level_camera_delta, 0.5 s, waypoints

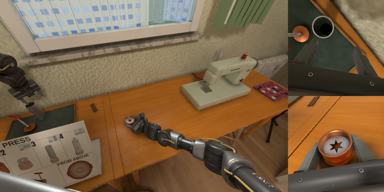R -97 682 439, -72 37 59, 63 0 77, 64. L -662 515 488, -26 95 19, 57 -1 82, 72. Base. Camera 1461, 0 71 70, 100 0 0

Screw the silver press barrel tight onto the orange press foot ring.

R497501500500500500486 L502505500500499501500 B500500500
